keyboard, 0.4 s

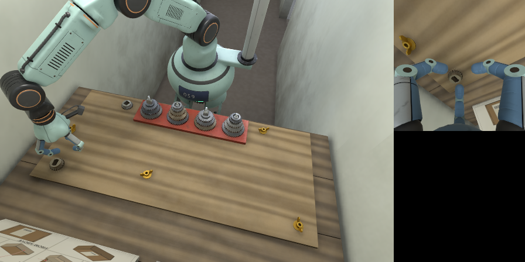R -398 648 402, 1 100 1, 20 0 -98, 46, tips 0 -31 133, 27 16 133, -27 16 132. Base. Camera 730, 3 81 59, 100 -3 0

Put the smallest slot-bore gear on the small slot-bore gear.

> a47 f29 s24 e5
